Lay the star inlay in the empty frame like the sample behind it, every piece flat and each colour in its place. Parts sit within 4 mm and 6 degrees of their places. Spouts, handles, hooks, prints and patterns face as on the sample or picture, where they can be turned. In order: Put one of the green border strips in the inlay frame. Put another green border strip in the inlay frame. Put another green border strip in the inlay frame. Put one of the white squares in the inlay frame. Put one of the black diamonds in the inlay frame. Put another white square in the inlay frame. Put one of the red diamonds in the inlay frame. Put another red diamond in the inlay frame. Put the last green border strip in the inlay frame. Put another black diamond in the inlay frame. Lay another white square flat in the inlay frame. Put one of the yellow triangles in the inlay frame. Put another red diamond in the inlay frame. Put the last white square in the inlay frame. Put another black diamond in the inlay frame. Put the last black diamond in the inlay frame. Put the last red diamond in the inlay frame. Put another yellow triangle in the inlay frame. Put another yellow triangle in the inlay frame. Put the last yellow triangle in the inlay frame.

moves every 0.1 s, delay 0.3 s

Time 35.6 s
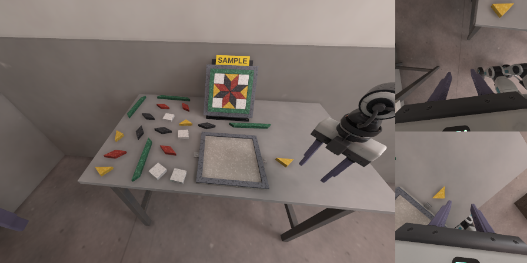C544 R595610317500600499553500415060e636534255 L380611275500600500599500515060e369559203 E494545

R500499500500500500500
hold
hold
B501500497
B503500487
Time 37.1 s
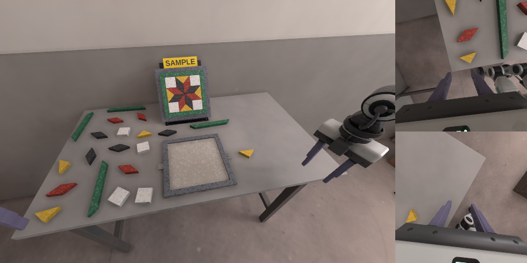C544 R597611317500600500551500414060e635535256 L380611276500600500599500514060e369558199 E494545

B510500453
R499500500 L499500499 B507500465
R499500500 B504500479
L500500499 B502500494
R499500501500499500500 L500500499 B507500510
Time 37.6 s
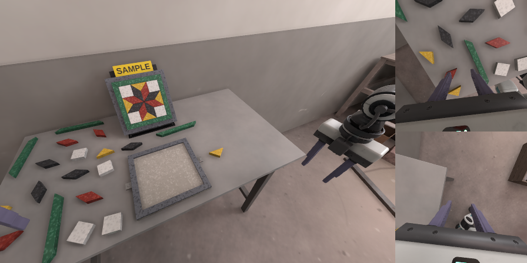C544 R597611317500600500551500414060e636535255 L380611276500600500599500514060e369558201 E494545

R499500501 B516500527
R499501502 L499501501 B527501543
R499501502 L499501500 B535502555
B539502562
L499500500500499500500 B540502565
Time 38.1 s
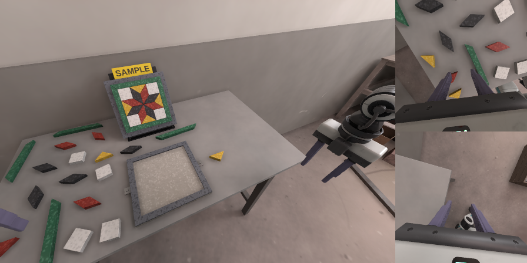C544 R597611318500600500552500414060e637535251 L380611276500600500599500514060e369559204 E494545

B538502562
L500500500 B533502553
B525501540
B515501525
L501499500
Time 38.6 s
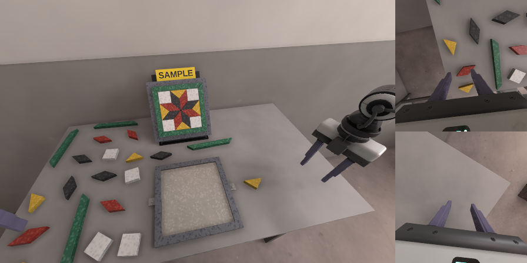C545 R596611318500600500552500414060e637535250 L380611275500600500599500515060e369560203 E494545

R501499498 L501499500500501500500
hold
hold
hold
hold
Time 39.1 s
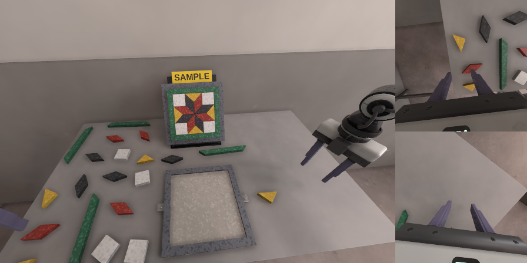C544 R597611318500600500552500414060e636535254 L380611275500600500599500515060e369559203 E494545

L500500500
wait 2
E502503
E512516
E523530
E526534
hold
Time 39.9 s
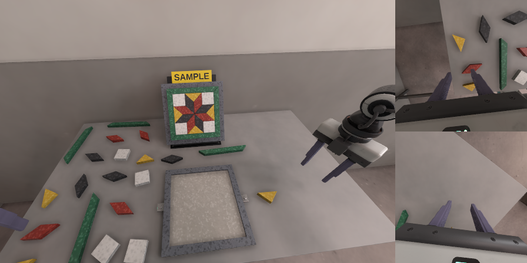C545 R597611317500600500552500414060e636535254 L380611276500600500599500514060e369559203 E494545

hold
hold
hold
hold
hold
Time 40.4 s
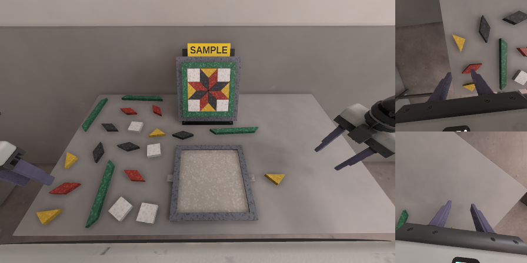C552 R605609309500600500543500410060e638533242 L385609289500600500600500504060e367557218 E500552

hold
R491501505500501500474 L510501499500500500483
R481501511500503500500 L521502499
R471502518500505500500 L533503500
R464502522500506500500 L541504500
R461503523500507500500 L544505499
R462502522500507500500 L544504499
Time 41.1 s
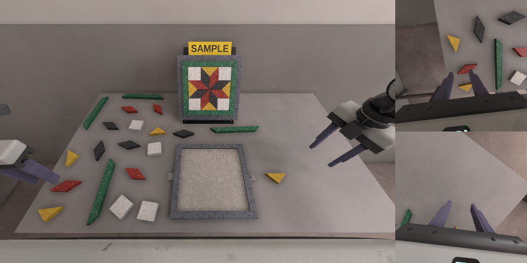C552 R600609312500600500540500408060e637531246 L392609289500600500600500504043e366556219 E500553

R461502524501506501500e480492539 L542504499e500427540
R458503526501507501500e475491540 L542505498
R456503527501507500500 L539507498
R455503526500507500500 L529506500
R455502526500508501500 L518504500
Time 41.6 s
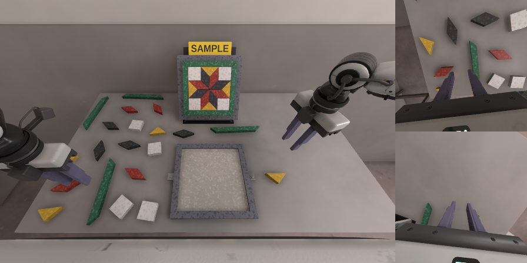C552 R578611325500600500528500404034e628527268 L415612289498600500600502504043e363530235 E500553

R455502527501508501500 L508503500
R457503525501507500500
R460503524501506500500
R467504520501505501500 L500500501
R476504515501504501500
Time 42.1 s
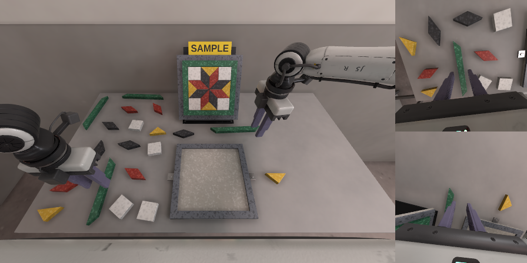C552 R553612340500600499513499401034e609526289 L426614288499600500600501504043e370514252 E500553

R486504508
R495503503
hold
hold
hold
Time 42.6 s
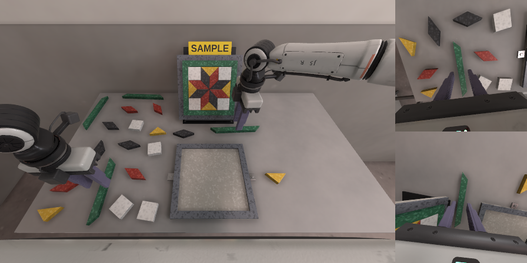C552 R539614347500600500506500400034e594529299 L426614288500600500600500504043e370514251 E500553

L500501500
L500505500
L500510499
L500514499
L500514500
L500510500
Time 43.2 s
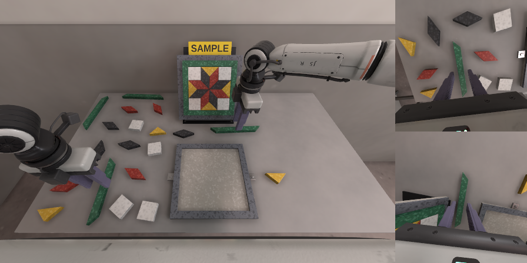C552 R539614347500600500506500400034e594529299 L426615288500600500600500504043e370514252 E500553

L500506500
hold
hold
hold
L500500499500500500460
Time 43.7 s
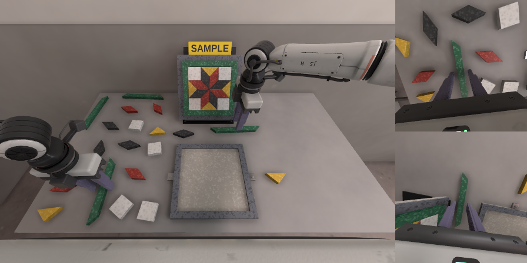C552 R539614347500600500506500400034e594529299 L426621288500600500600500504043e371515256 E500553

L500500499500500500460
L500500500500500500460
L500500500500500500461
hold
L500500500
L500496500
